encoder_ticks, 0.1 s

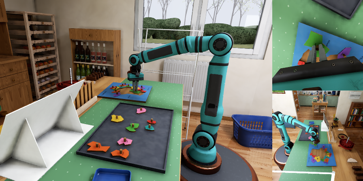R joints 19 -4 114 1 70 40, 570 -171 83, 0 1 -100, 86 52 0, 10. Camera 349 1089 527, 16 -93 -33, -98 -18 4
2261,2005,3346,2054,2842,2503,10

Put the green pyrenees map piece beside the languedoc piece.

2338,2023,3328,2049,2836,2438,0
